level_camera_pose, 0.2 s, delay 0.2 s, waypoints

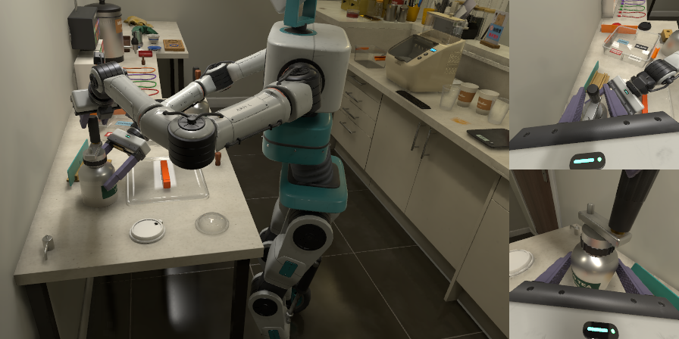R -413 647 1010, -51 46 -73, -82 0 58, 99. L -411 481 1043, -41 69 59, 82 0 57, 44. Base. Camera 1521, 4 50 86, 100 -7 0
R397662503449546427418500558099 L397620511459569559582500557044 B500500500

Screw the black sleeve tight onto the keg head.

R397662503449546427418500557089 L397620511461573556582500557044
